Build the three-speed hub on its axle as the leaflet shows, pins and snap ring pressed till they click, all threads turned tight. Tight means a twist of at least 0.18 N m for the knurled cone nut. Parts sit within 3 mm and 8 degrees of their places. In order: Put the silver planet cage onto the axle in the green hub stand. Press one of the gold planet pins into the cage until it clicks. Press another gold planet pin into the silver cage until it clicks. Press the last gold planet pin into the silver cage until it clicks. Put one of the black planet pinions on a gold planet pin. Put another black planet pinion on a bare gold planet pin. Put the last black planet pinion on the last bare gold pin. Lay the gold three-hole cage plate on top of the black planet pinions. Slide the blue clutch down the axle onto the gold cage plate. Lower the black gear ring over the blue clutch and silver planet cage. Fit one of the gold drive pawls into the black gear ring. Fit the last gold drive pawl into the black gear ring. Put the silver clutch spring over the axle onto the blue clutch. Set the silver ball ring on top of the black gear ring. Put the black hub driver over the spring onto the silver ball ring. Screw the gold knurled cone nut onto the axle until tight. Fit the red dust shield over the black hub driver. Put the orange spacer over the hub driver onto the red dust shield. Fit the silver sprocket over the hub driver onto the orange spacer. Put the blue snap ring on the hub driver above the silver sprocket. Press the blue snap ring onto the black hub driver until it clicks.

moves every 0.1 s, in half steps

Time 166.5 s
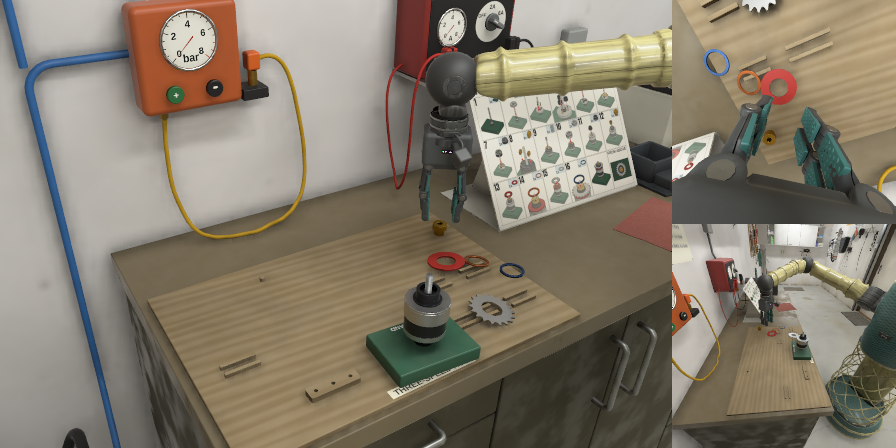C530 R547634497500600499401500513040e664562476

R515534571502470501500
R514530560502474499500e500522506
R509524549502478499500
R507522540502482501500
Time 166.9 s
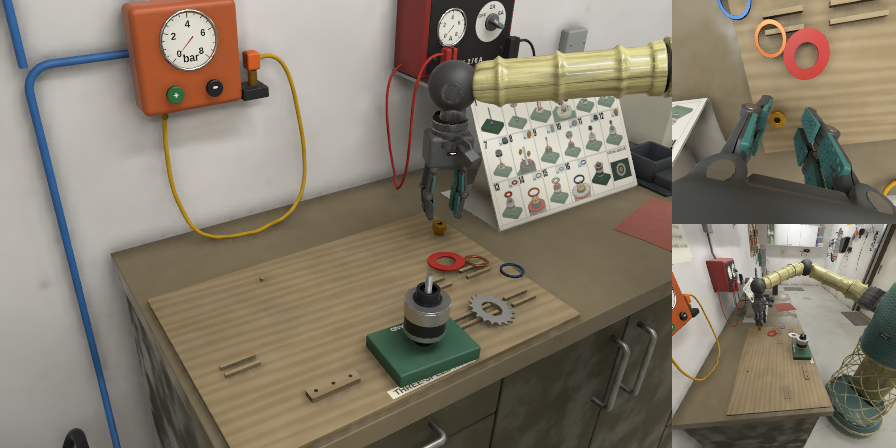C530 R551642514500600499401500488040e664567477

R505524526502488501500
R504526514500494500500
R500520506500496500500
hold
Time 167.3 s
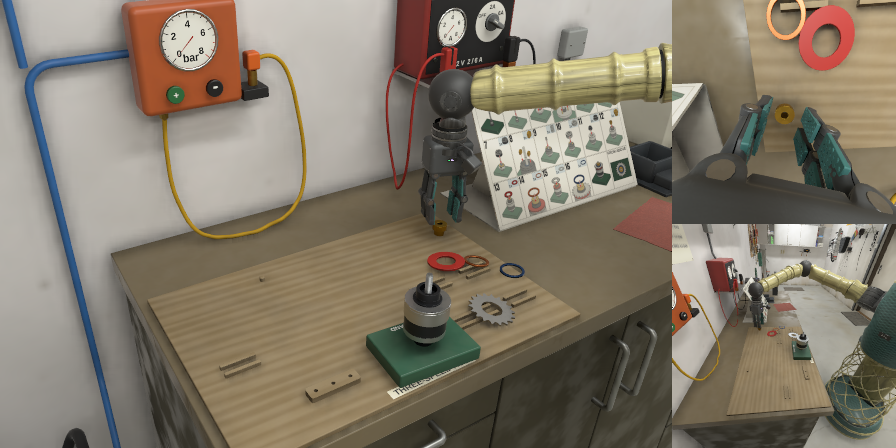C530 R552647518500600499402500482040e663569478

R499500498
hold
hold
hold
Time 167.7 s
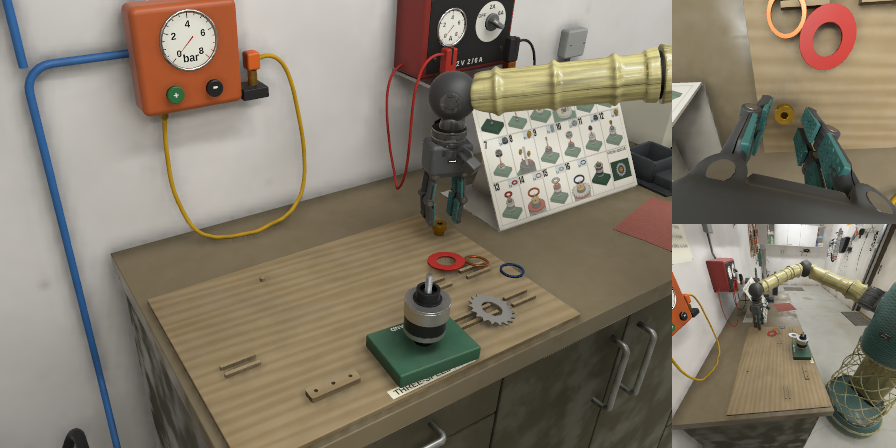C530 R552648518500600500402500482040e663569478

R501506496
R500512494
R499518496
R499520498
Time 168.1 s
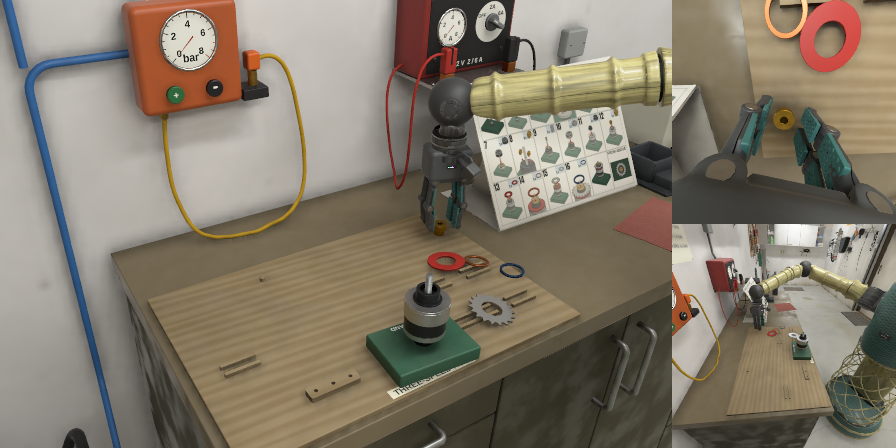C530 R552651517500600500402500482040e663569478

R499514498
hold
hold
R499498498500500500460
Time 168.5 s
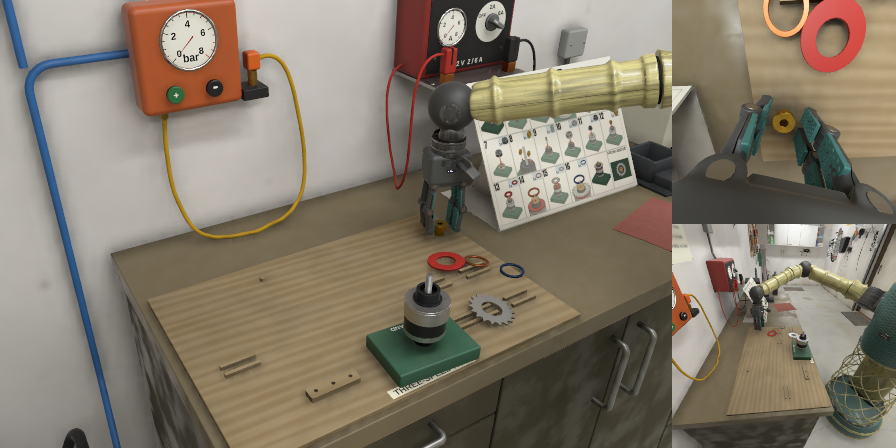C530 R552652517500600500402500482040e663570478

hold
hold
hold
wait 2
R498478486500496500500
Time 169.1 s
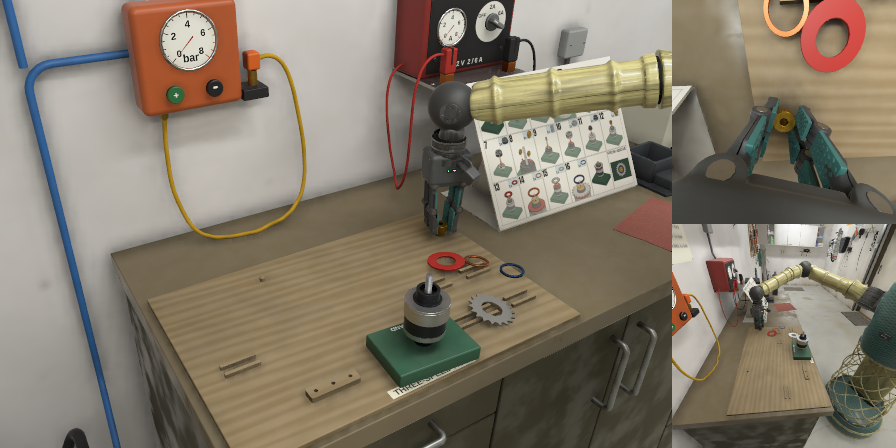C530 R552652517500600500402500482025e663570478

R494458469500488500500
R489446443502476499500e511488495
R485446421502468499500e511490495
R485448413499464498500
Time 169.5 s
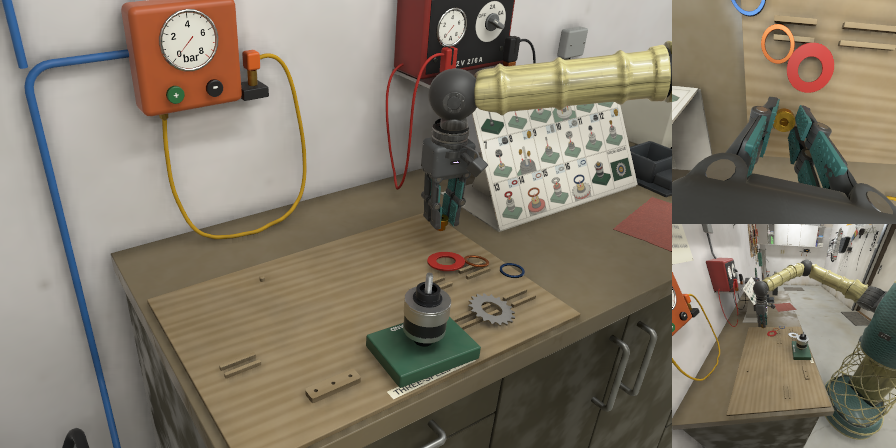C530 R549642506500600501406500466025e665567477

R485450413498462499500
R484452411498462499500
R484452411498462501500
R484452411498464501500e493482496
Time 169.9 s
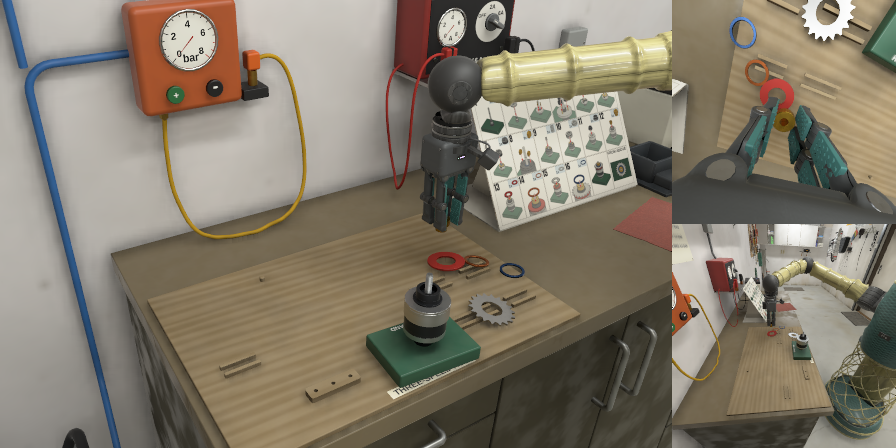C530 R546632487500600501419500441025e665562476

R484454411498464499500e489482497
R484458411498462499500e482478496
R484458411498462501500e482474495
R484458411498462501500e480476495
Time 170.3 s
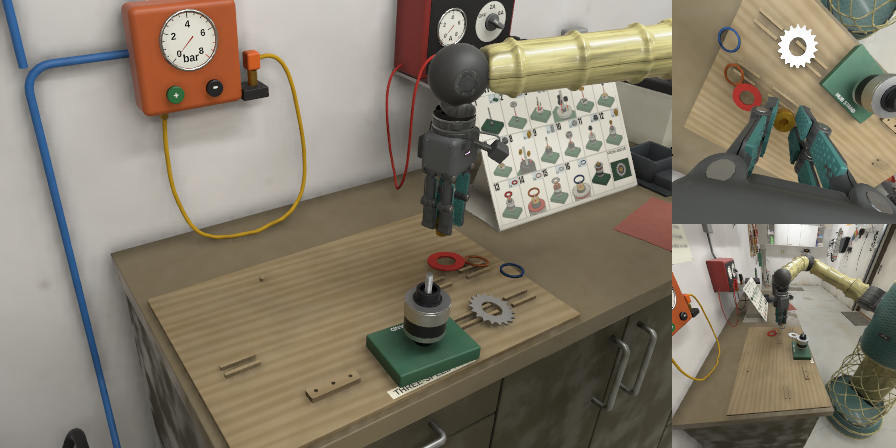C530 R543622468500600501439500421025e662557475

R484460411499462498500e474476497
R485462413499464498500
R483464413498464501500
R484466411498462501500
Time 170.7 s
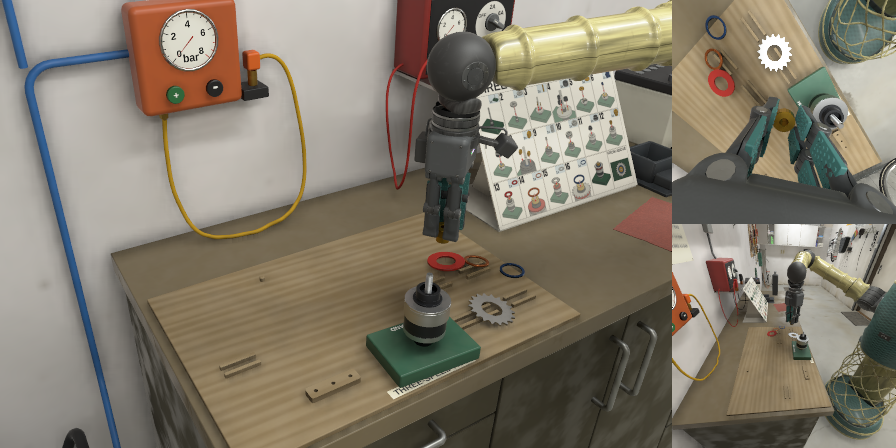C530 R539614450500600501463501407025e656551474

R485470415498464499500
R487484429498470499500e466484497
R489498445498476501500
R494516462498484501500
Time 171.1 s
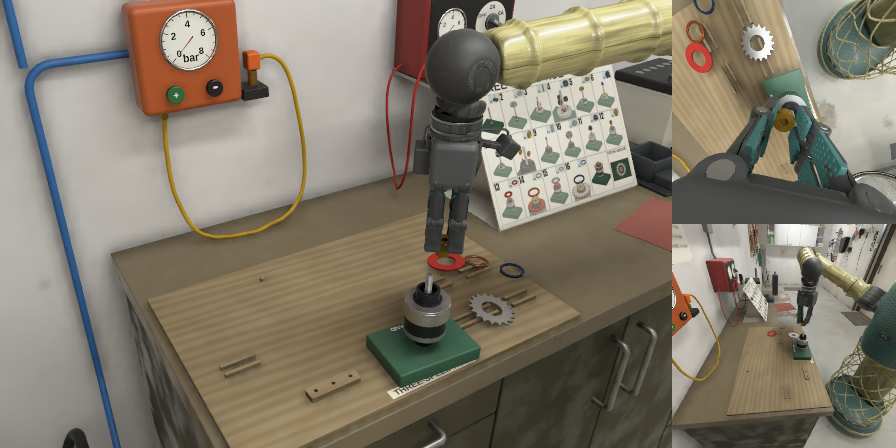C530 R536611434500600501485501401025e650547473

R496522476498490501500
R496516486
hold
R500498500500500500500
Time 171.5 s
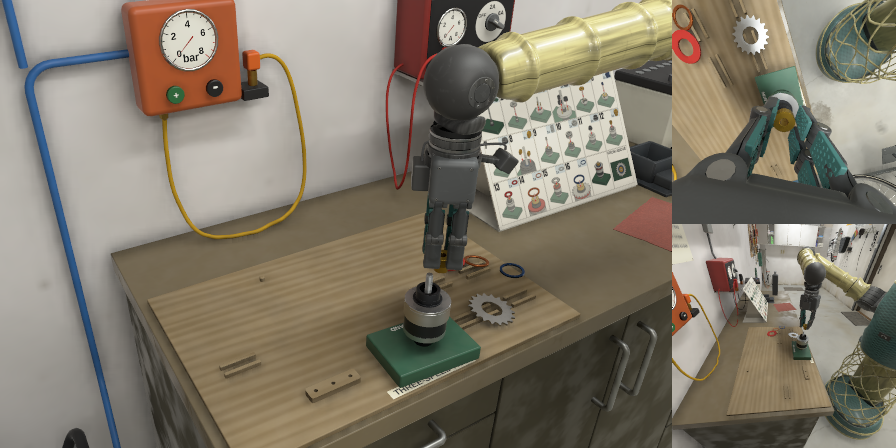C530 R535614431500600500490500401025e648547473

R500498500
hold
hold
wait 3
R485504500
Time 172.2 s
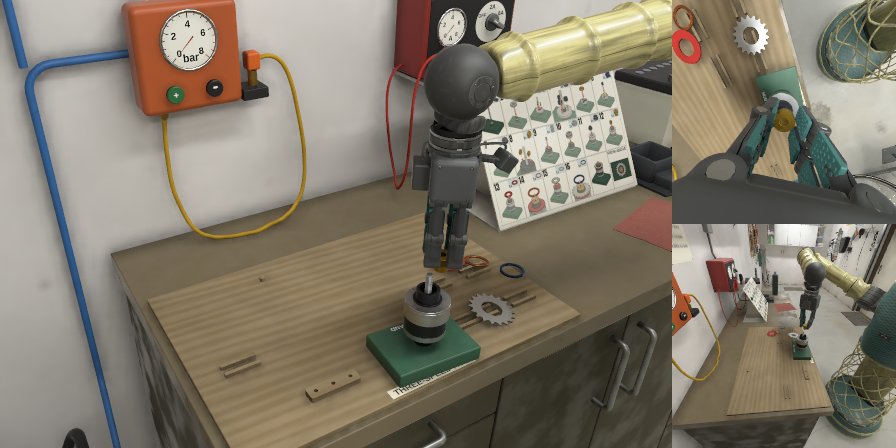C530 R535614431500600500490500401025e648547473

R475508500
R480508501
R494506500
R502506499
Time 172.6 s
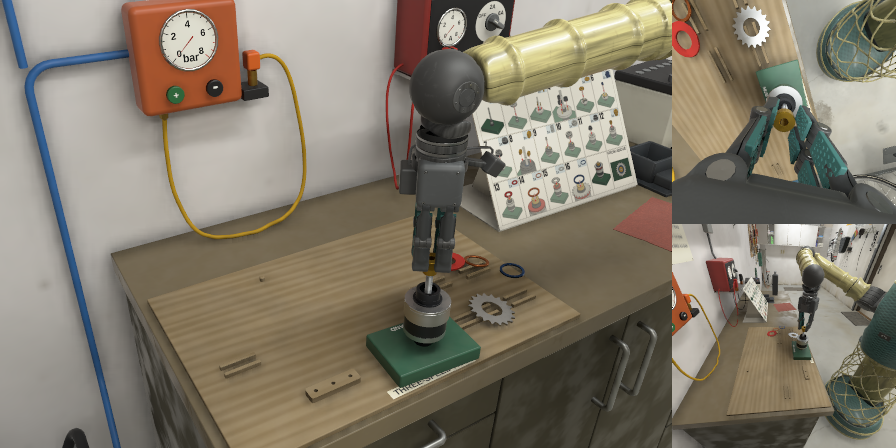C530 R532616431500600500490500401025e644547473

R501510498
R498508499
hold
hold
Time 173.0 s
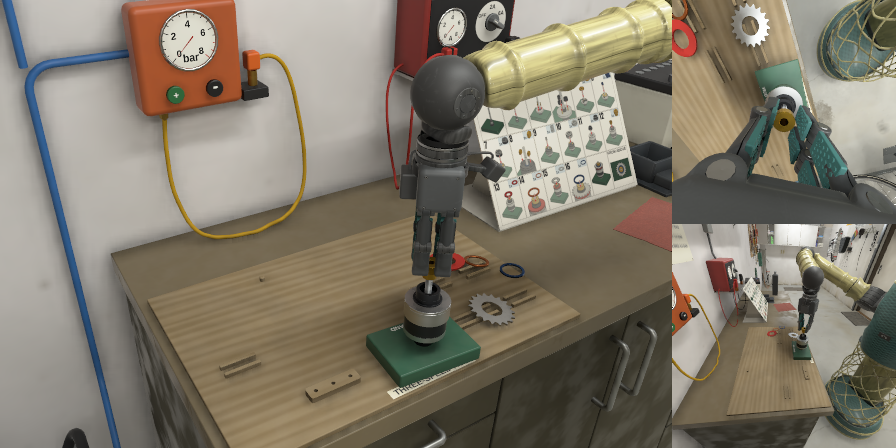C530 R532617431500600500490500401025e644547473

hold
R500518500
R500538500
R500538500e494518508
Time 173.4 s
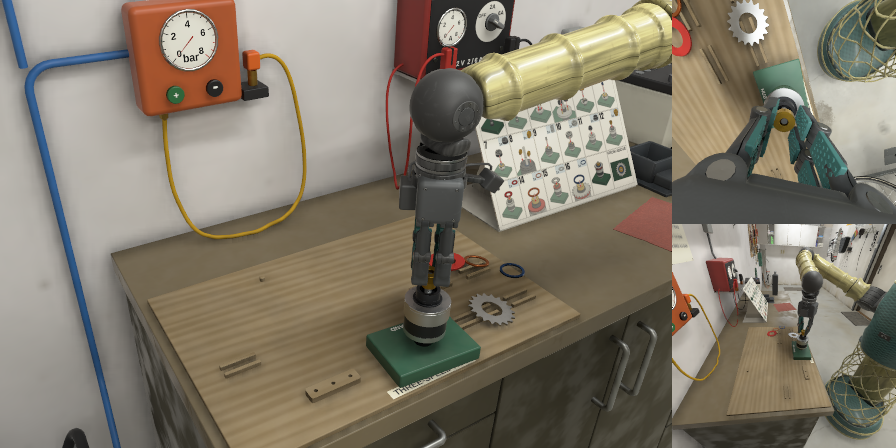C530 R532621431500600500490500401025e643548474

R500524500
R502510499
hold
hold
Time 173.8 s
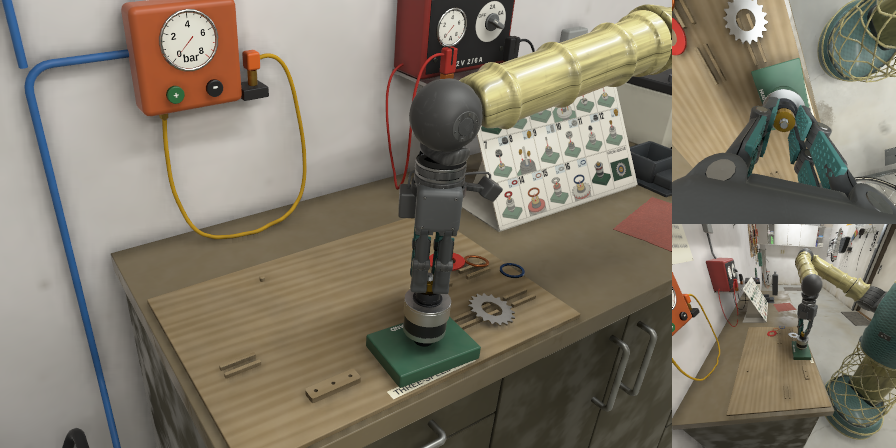C530 R532624431500600500490500401025e643550474

R500502500501544498500
R500502500501588498500e498480492
R502502499502606499500
R502502499502608499500e501476489
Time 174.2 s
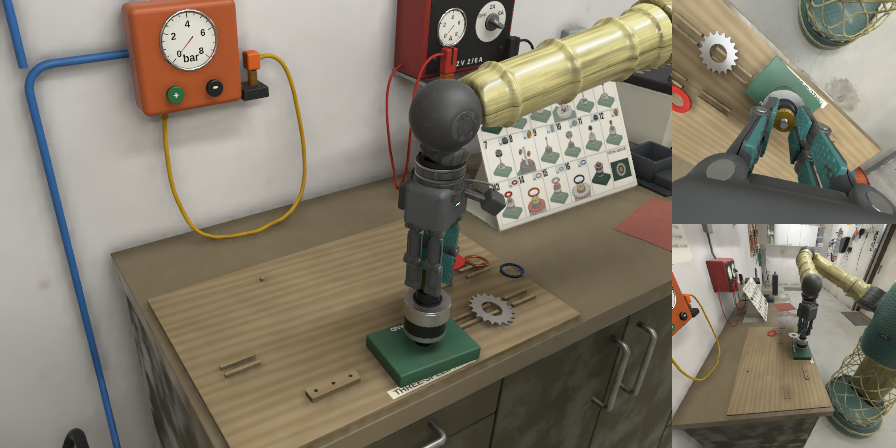C530 R532624431500600500434500425025e643547473

R502502499502608499500
R502502499502606499500e499472488
R502502499501606498500
R502502499499608498500e496470486
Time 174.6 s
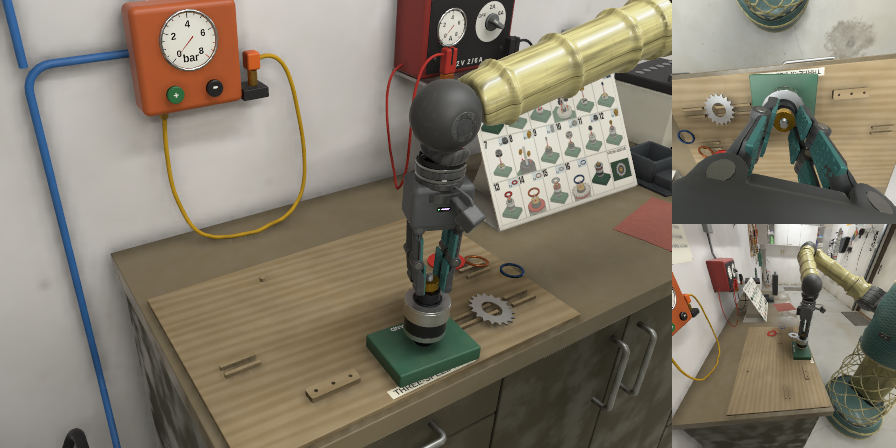C530 R532624431500600500400500495025e642541470

R502502499500608500500
R502502499501606498500e495468483
R500502500501606498500
R500502500500608500500e495466481
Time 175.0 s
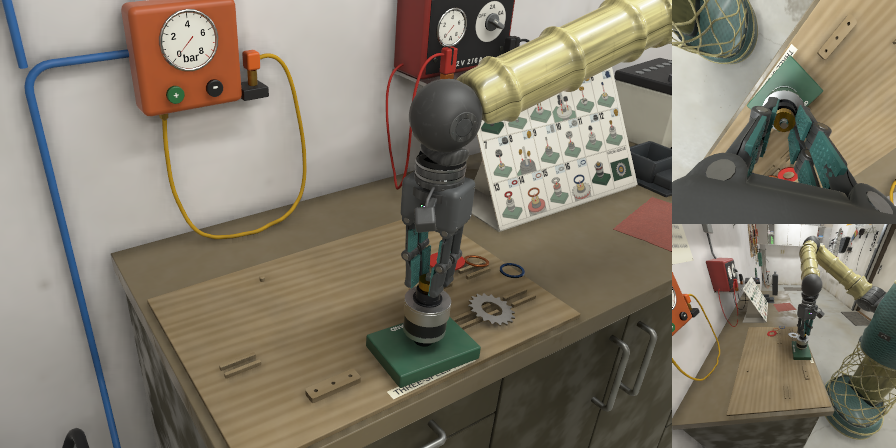C530 R532624431500600500427500569025e642534466

R500502500500608500500
R502502499501606498500e491460475
R502502499501606498500
R500502500499606498500e490458472
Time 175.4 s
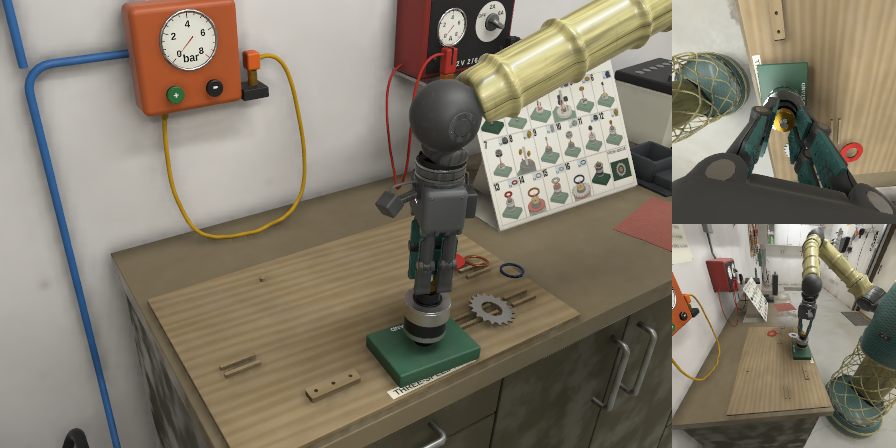C530 R532624431500600500499500600025e641525461

R500504500500606500500
R500504500502606499500e486454464
R500504500501606498500
R500502500501608498500e480448458
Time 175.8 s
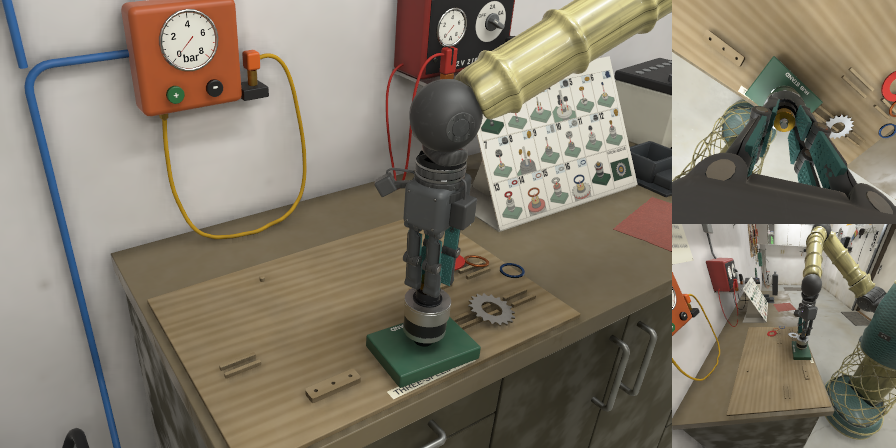C530 R532624431500600500571500570025e638515454

R500504500502608499500
R500504500502606499500e475444447
R500504500501606498500
R500504500501606498500e468442434
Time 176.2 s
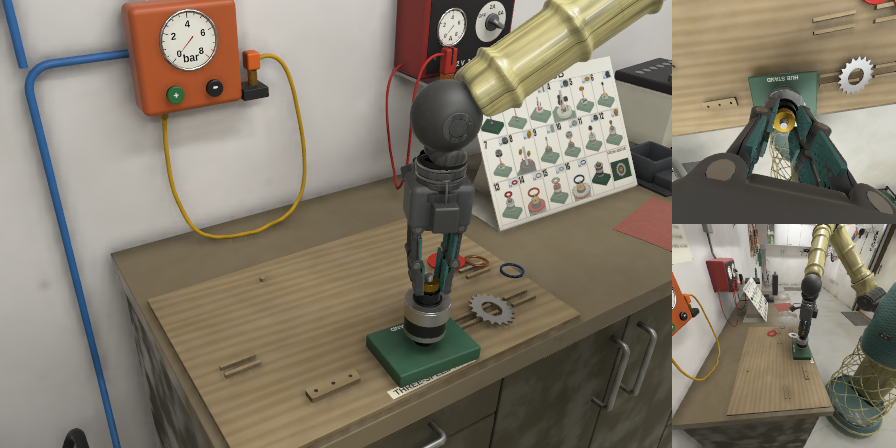C530 R532624431499600499600501497025e634504443

R502504499501606498500
R502504499501598498500e460446430
R502504499501562498500
R502504501501522498500
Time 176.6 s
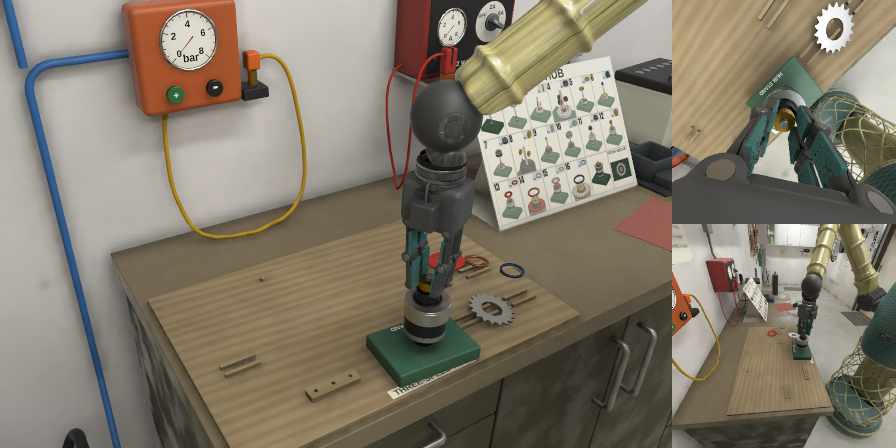C530 R532624431499600500582501443025e627494430

hold
hold
R500504500501500498510
R500504500499500498509
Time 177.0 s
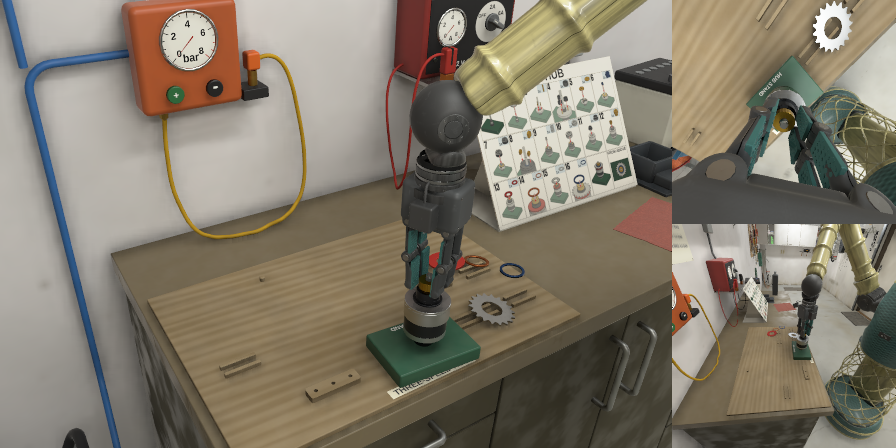C530 R532625431500600500582500442032e627493429

R501502502499498498500
hold
R499498498500476500500e509512518
R499500496500434500500e524536550
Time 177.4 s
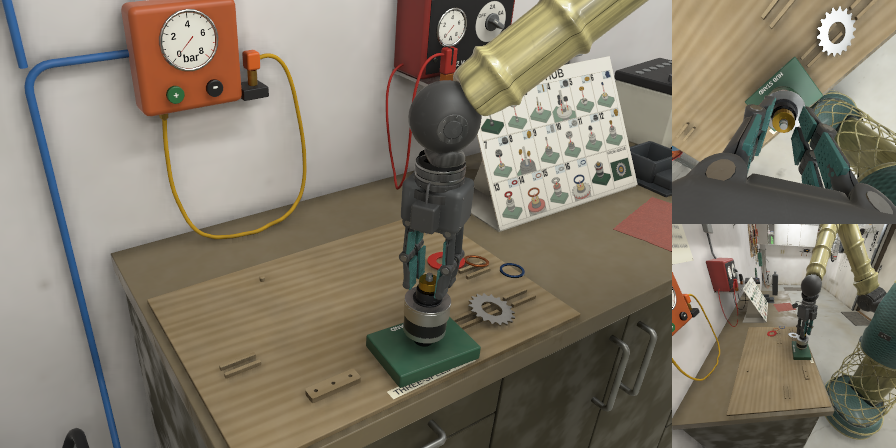C530 R532624431500600500589500455034e627494431

R500502500500404500500
R501502502500394500500e533558568
R499498498500394500500
R499498498500394500500e526558559
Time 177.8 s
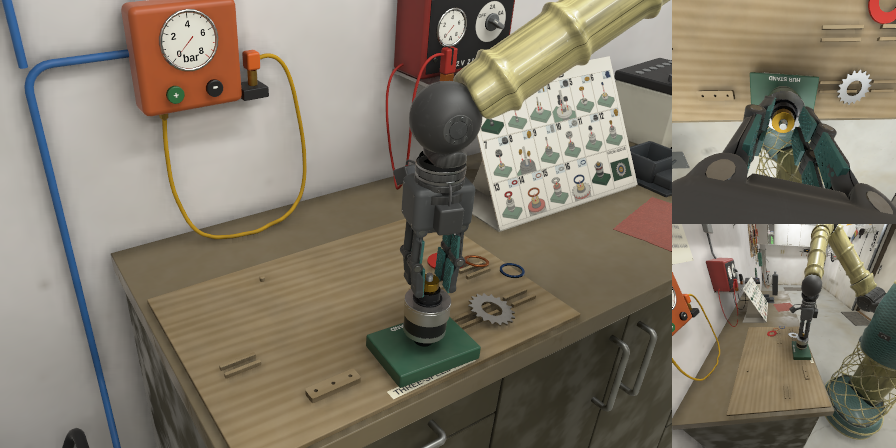C530 R532624431500600501595500532034e634506445

R499500498498394501500
R500502500498394499500e518556551
R500500500500394500500
R499500498500394500500e513550540
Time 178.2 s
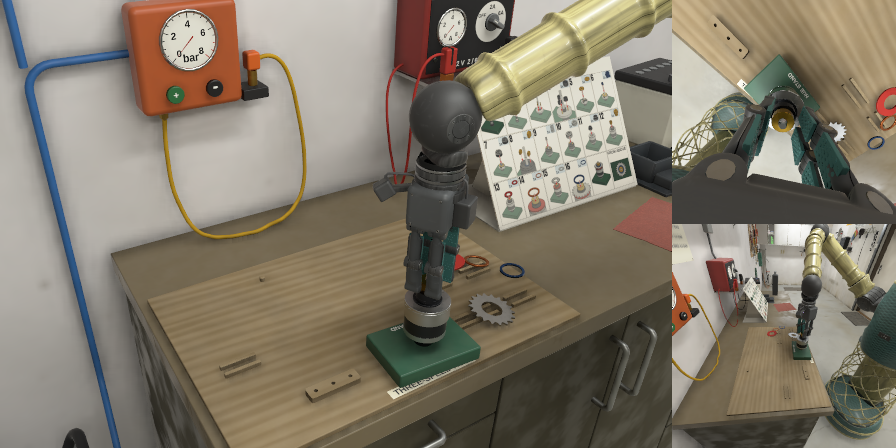C530 R532625432500600500543500590034e639517456

R499500498500394500500
R498502501500394500500e509546533
R500500500498394501500
R499500498498394501500e507542527
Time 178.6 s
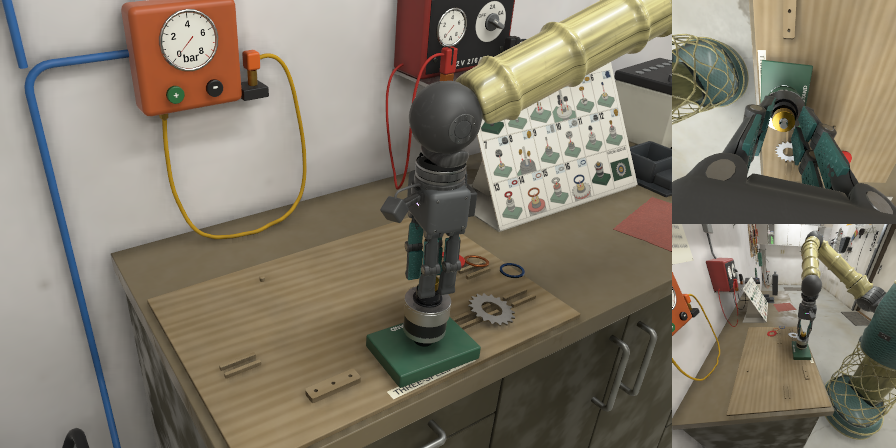C530 R532625432500600500465500594034e641528463

R499500498500396500500e505540526
R499500498500396500500
R499500498500394500500e503536520
R500500500500394500500
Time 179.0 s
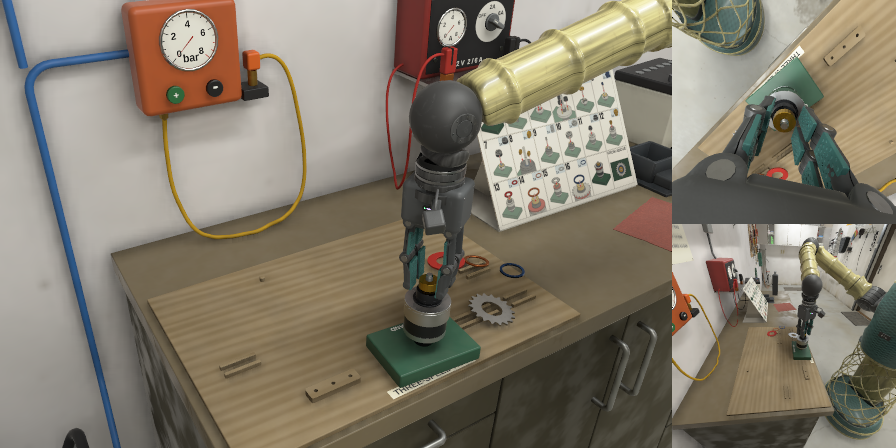C530 R532625431500600500408500540034e642536468

R500500500500394500500e503534518
R499500498500394500500
R499500498500394500500e502530514
R499500498500394500500
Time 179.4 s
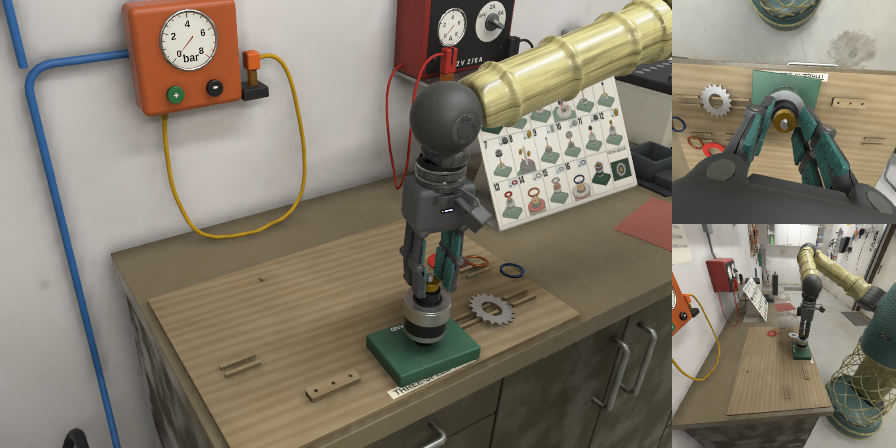C530 R532625431500600500408500462034e642542471

R500500500500394500500e502530514
R500500500499394498500
R498500501498394499500e499526511
R498500499498394501500
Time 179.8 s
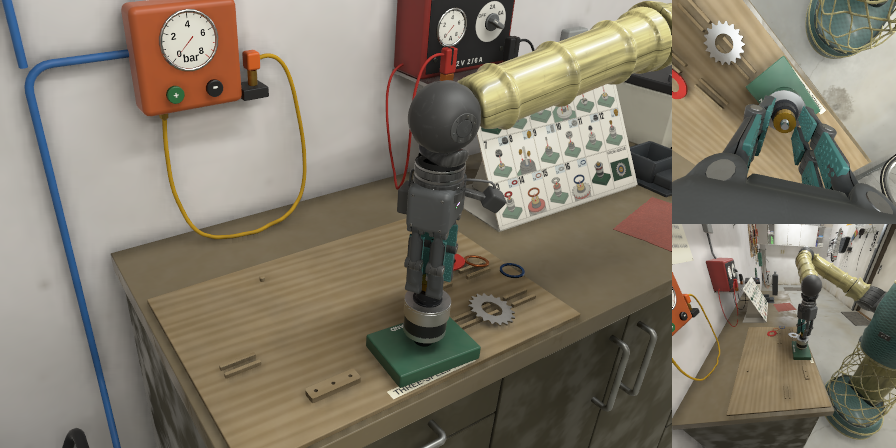C530 R532625432500600500463500407034e642548474

R499500498500418500500
R502500499500460500500e502512506
hold
hold
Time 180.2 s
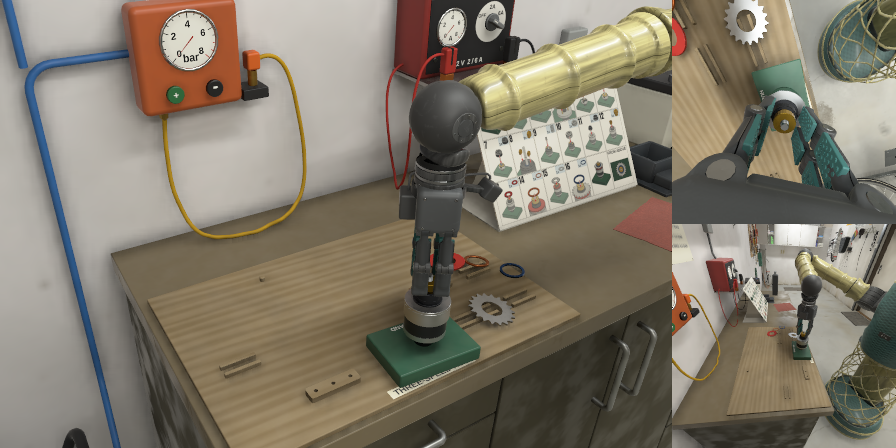C530 R532625432500600500490500400034e643551475

R499500498500500500466
hold
hold
hold
hold
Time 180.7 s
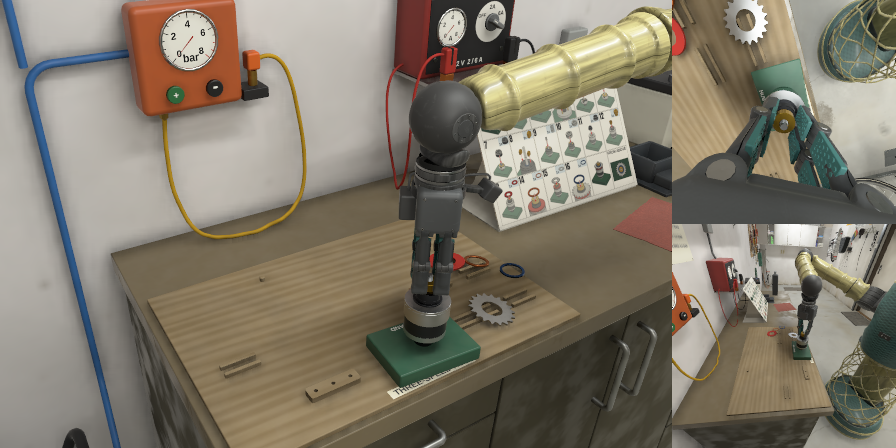C530 R532625431500600500490500400025e643551475

hold
R500500500500544500500
R500500500502590499500e500480492
R500500500502606499500
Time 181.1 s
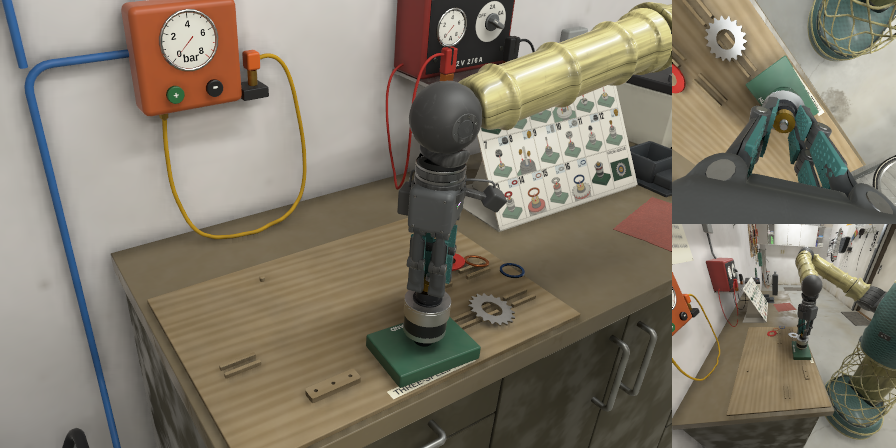C530 R532625431500600500450500414025e643549474

R500500500500606500500e499476490
R500500500502606499500
R500500500502606499500e499474488
R500500500502608499500
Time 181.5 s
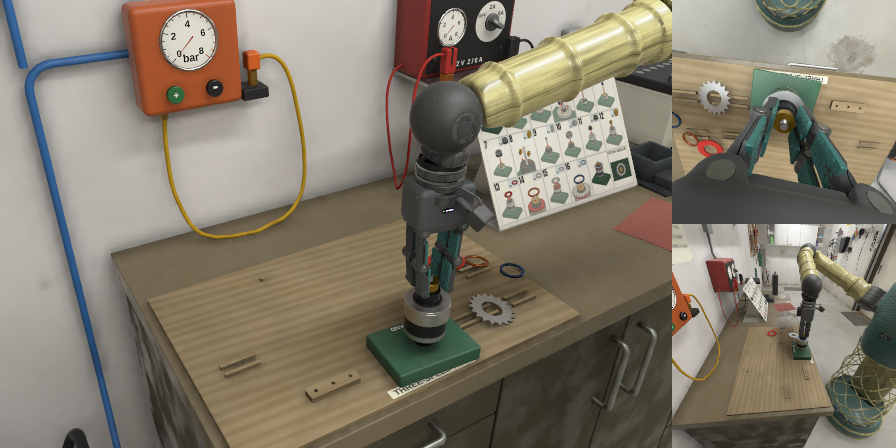C530 R532625431500600500403500476025e643543471

R501500502502606499500e496470485
R501500502502606499500
R501500502501606498500e493468483
R501500502501606498500
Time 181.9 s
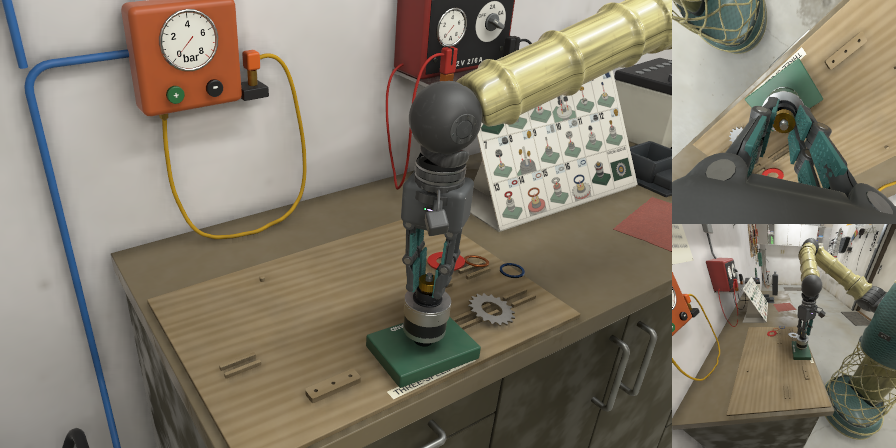C530 R532625431500600500410500544025e642537468

R501500502502606499500e495466481
R502500501502606499500
R502500501501606498500e493460475
R502500501501608498500
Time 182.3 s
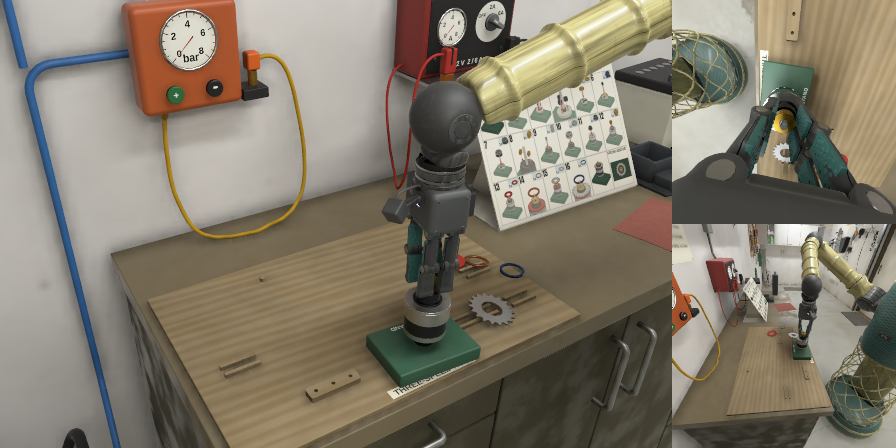C530 R532625431500600500469500595025e641529464

R502500499501608498500e491458473
R502500499501606498500
R502500499501606498500e487452466
R502500499502606499500
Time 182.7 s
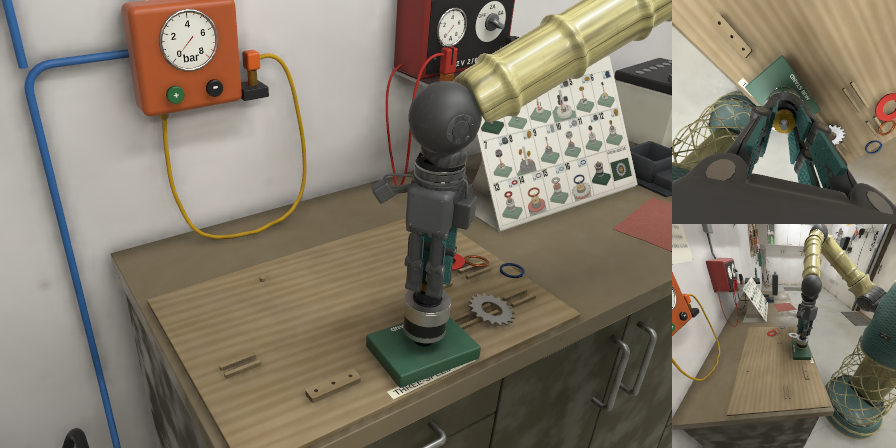C530 R532625431500600500548500588025e639519457

R502500499502606499500e485448459
R502500499501606498500
R502500499499606498500e478444448
R502500499501606498500e476444442
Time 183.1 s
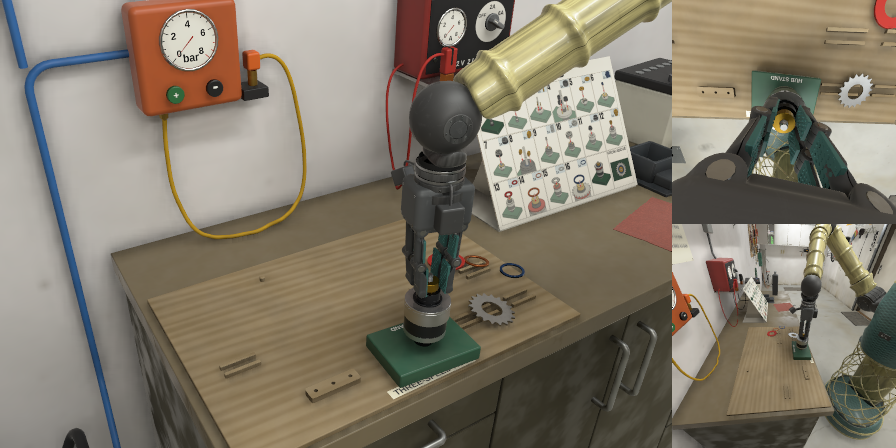C530 R532625431500600499599501517025e635508447

R502500499501606498500
R502500499501606498500e467442432
R501500498501598498500
R502500499501562498500e475466455
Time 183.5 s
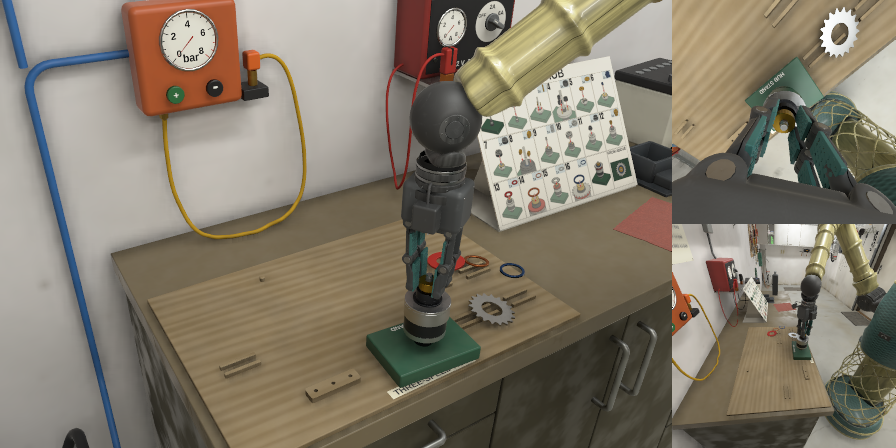C530 R532625431499600499584500446025e629496434

hold
hold
hold
R500500500502500499510
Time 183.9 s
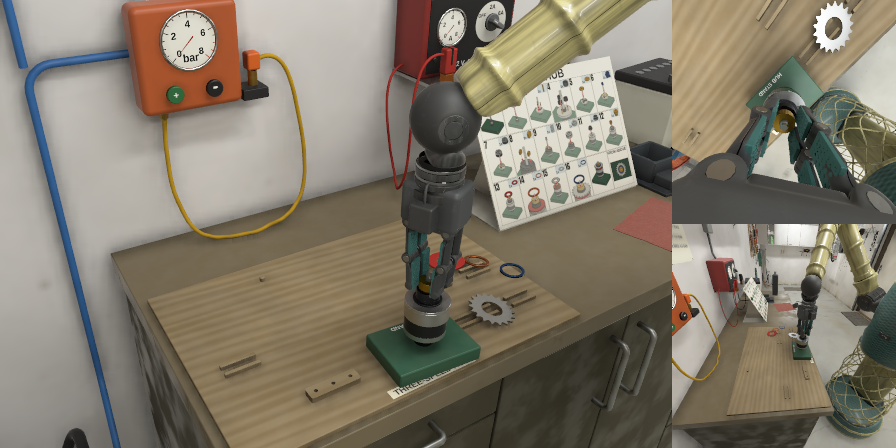C530 R532625431500600500582500443025e628495432

R500500500500500500509
hold
R500500500
R499500498501476498500
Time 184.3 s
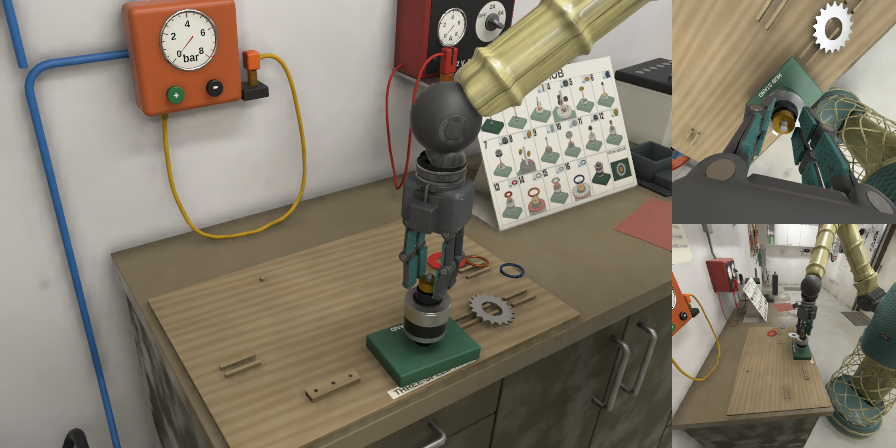C530 R532625432500600500583500445034e628495432

R499500496501432498500e521534546
R499500498500404500500
R503502503498396501500e533558570
R500500500498394501500
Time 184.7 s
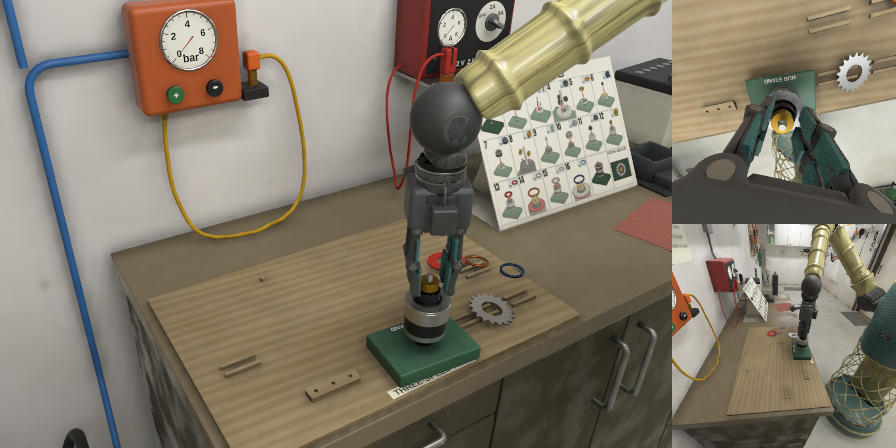C530 R532625432500600500599500512034e633504443

R498498499500394500500e524558558
R498500499500394500500
R500502500500394500500e517554547
R500500500500394500500
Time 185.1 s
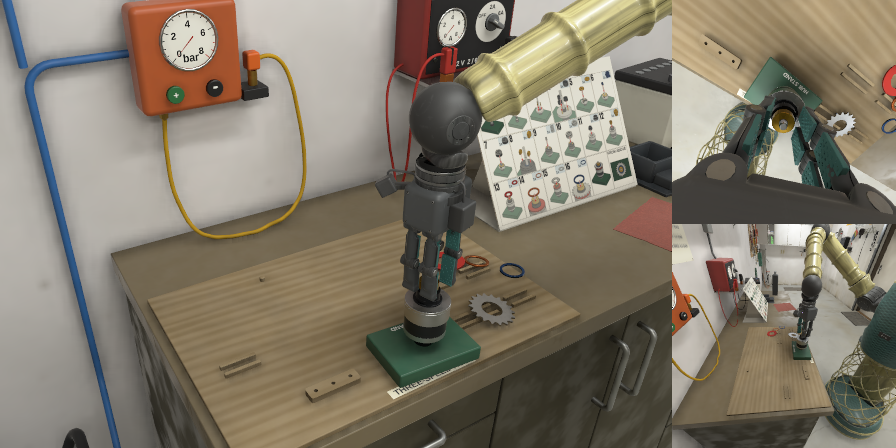C530 R532625432500600501560500580034e638516455

R499500498500394500500e512550538
R499500498499394498500
R500500500498394499500e508546531
R500500500498394501500
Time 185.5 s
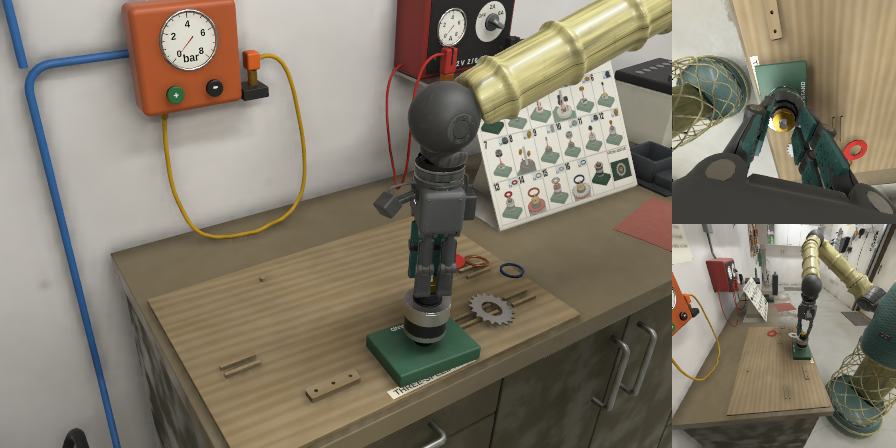C530 R532625432500600500484500599034e640526462

R500500500500394500500e509542527
R499500498500394500500
R499500498500394500500e504538522
R499500498500394500500
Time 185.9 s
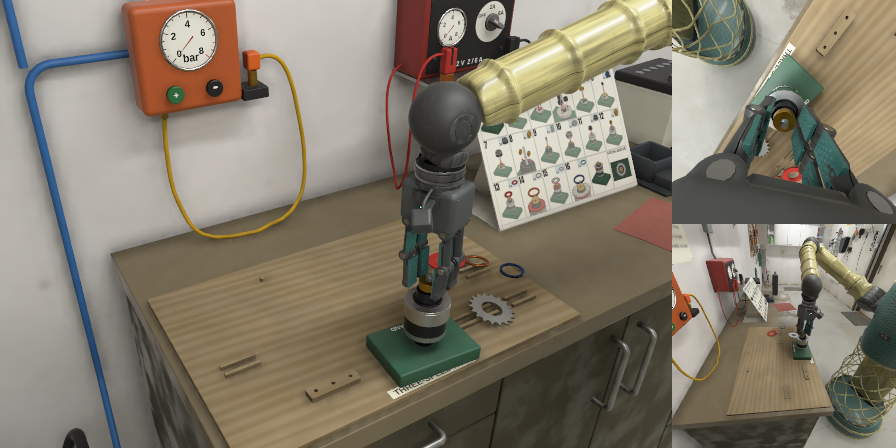C530 R532625431500600500418500557034e642535467

R499500498498394501500e503534518
R499500498498394501500
R500500500500394500500e502532516
R500500500500394500500
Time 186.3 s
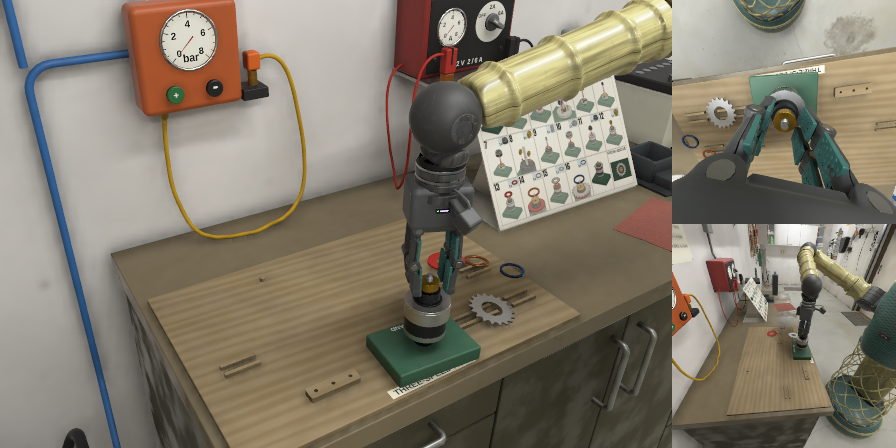C530 R532625431500600500400500491034e642541471

R499500498500394500500e502530514
R499500498500394500500
R500500500500394500500e501526512
R500500500500394500500
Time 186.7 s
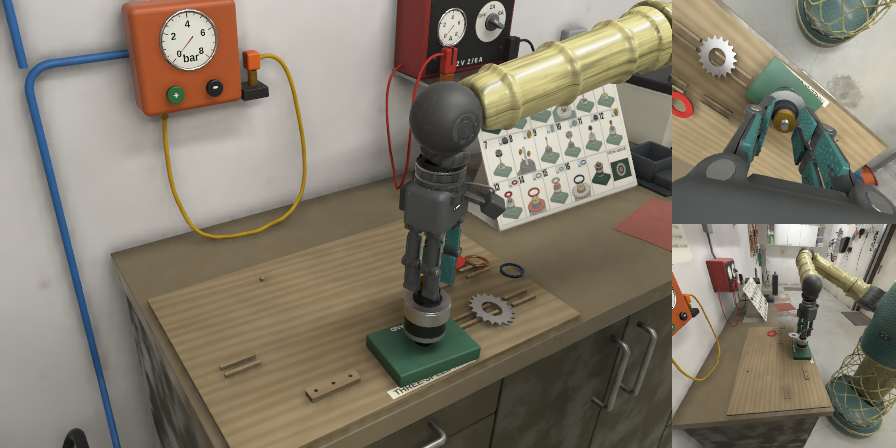C530 R532625432500600501446501416034e643547473

R499500498498394501500e501526510
R499500498498418499500
R500500500500462500500
hold
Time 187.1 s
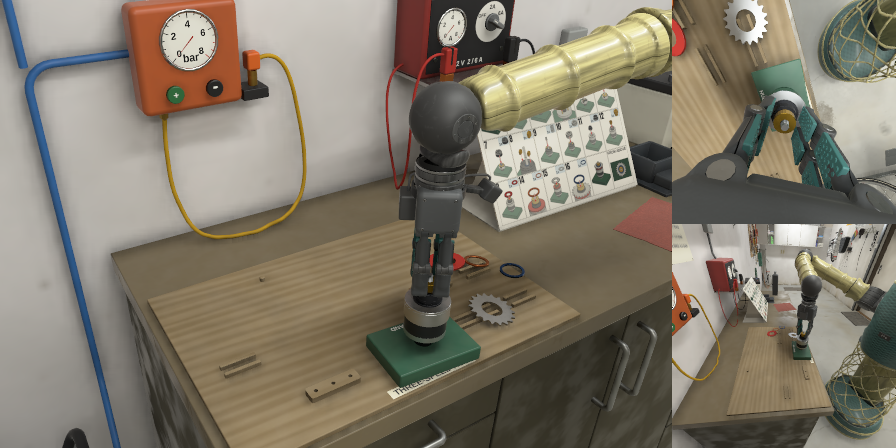C530 R532625432500600500490500401034e643551475

R499500498500500500500
R499500498500500500466
hold
hold
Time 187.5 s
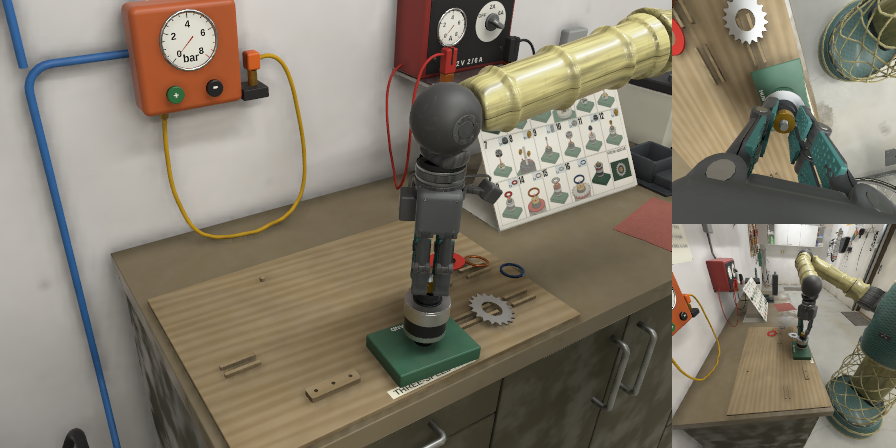C530 R532625431500600500490500401025e643551475

R500498500
hold
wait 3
R500498500500544500500e499492496
R500498500500590500500
